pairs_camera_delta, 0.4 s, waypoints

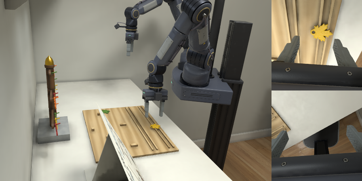R -35 -234 1462, -6 93 36, 12 -35 93, 110. L 86 114 1153, -4 98 19, 95 -2 32, 63. Base. Camera 591, 6 -93 -36

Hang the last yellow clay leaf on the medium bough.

R: position x=+0 y=+0 z=+0 rotation rx=+0.0 ry=+0.0 rz=+0.1 | L: position x=+9 y=+24 z=+6 rotation rx=+0.3 ry=+0.3 rz=-2.0 | base forward=+0 left=+0 turn_left=+0.0
